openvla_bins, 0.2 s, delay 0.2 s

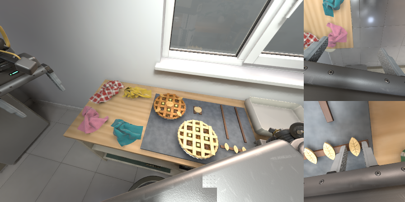R 605 300 661, -1 65 76, 97 17 -14, 33. L -337 -5 351, 0 64 77, -49 67 -56, 110. Base. Head -16 50. Camera 734, 0 -64 -77

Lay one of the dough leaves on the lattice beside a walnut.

128 128 128 128 128 128 69 128 128 128 128 128 128 255 128 128 128 128 128
